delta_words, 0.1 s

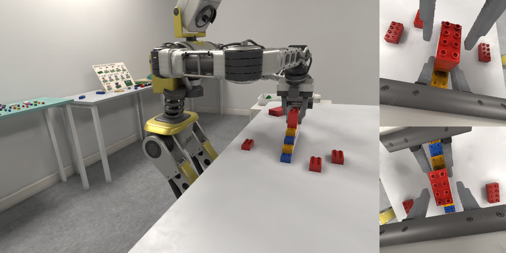R 365 240 817, 13 97 23, 87 0 -49, 54. L 381 281 847, -39 64 -66, -86 0 50, 31. Base. Camera 373, -2 31 95, 100 7 0

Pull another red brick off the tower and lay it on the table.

R right 0 close 39 L right 0 close 10 B500500500
